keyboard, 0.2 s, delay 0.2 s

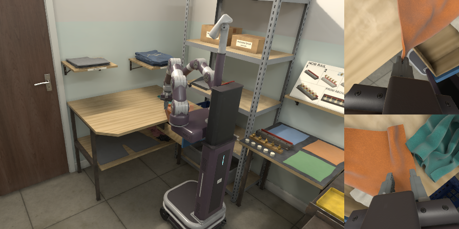R 106 834 2142, -10 99 13, -5 -13 99, 34. L -2 834 1869, -3 100 5, 98 4 -21, 3. Base. Camera 1744, 3 43 90, 100 -6 0

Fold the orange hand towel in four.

R> a1 s1 L> a1 s1 x3
